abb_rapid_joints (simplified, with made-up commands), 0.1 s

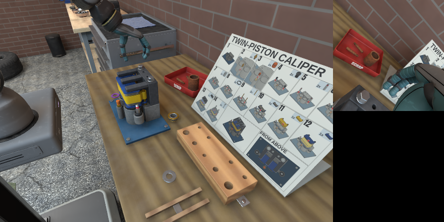R joints -15 -4 -8 124 -21 26 30, 467 36 216, 1 0 -100, 99 -12 1, 50, tips 13 8 105, 21 70 105, 5 71 105. Torso joints 592. Base. Camera 305 -563 457, 32 72 -62, 90 -43 -3
MoveAbsJ [-15.3,-4.4,-8.3,123.7,-21.1,25.6,29.7], v10, fine, tool0;
g_MoveTo 49.7;
Set_thumb [12.5,8.2,104.8];
Set_index [20.5,70.3,105.2];
Set_middle [5.2,70.7,105.2];
Set_torso [591.9];
Set_base [0.0,0.0,0.0];

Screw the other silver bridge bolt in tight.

MoveAbsJ [-13.1,-14.4,-10.3,124.8,-11.7,33.1,14.6], v400, fine, tool0;
g_MoveTo 50.1;
Set_thumb [12.4,8.0,104.7];
Set_index [20.5,70.6,105.2];
Set_middle [5.2,70.8,105.2];
